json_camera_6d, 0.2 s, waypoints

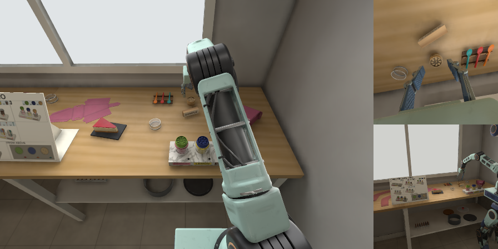R 28 -170 941, -3 42 91, -100 6 -6, 72. Base. Camera 1534, 0 -67 -74
{"arm": {"position": [0.028, -0.170, 0.941], "rotation": [0.074, 0.907, -0.414, -0.997, 0.056, -0.056], "gripper": 0.072}, "base": [0.000, 0.000, 0.000]}

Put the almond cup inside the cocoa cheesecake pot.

{"arm": {"position": [0.027, -0.164, 0.955], "rotation": [0.074, 0.907, -0.414, -0.997, 0.056, -0.056], "gripper": 0.063}, "base": [0.000, 0.000, 0.000]}
